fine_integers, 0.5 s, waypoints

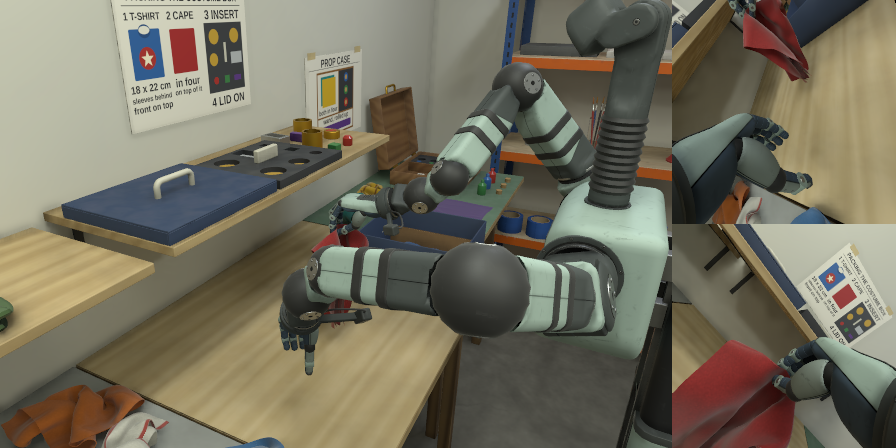R 536 39 257, 51 2 -86, 86 4 51, 0, tips 11 38 102, 18 48 105, 3 48 104, -11 44 102. L 453 311 150, 0 0 -100, -71 70 0, 55, tips 13 -5 105, 18 -73 105, 3 -73 105, -10 -74 102. Base. Camera 56 915 693, 45 -81 -39, -88 -48 0
53601,3880,25653,18857,19629,5306,0,1128,3797,10198,1776,4805,10481,347,4839,10428,-1072,4425,10213,45303,31110,15012,12107,-28943,5,5490,1256,-541,10456,1760,-7288,10514,318,-7295,10483,-1031,-7350,10220,0,0,0

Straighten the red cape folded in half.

57164,4134,25207,18034,18334,6663,0,1451,4930,9647,1699,3903,10144,368,4456,10243,-1072,4497,10210,45312,31085,15008,12102,-28935,-4,5521,1261,-557,10452,1757,-7305,10514,322,-7312,10485,-1027,-7368,10220,-17,13,3
